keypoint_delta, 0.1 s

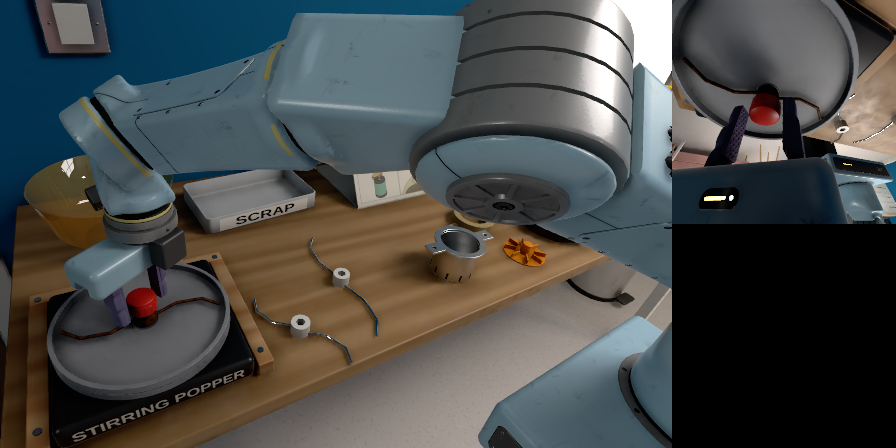R -174 358 351, 0 100 0, 44 0 90, 42. Camera 440, 6 57 82, 99 -11 0

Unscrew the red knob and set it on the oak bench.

R502500494485501513518500490
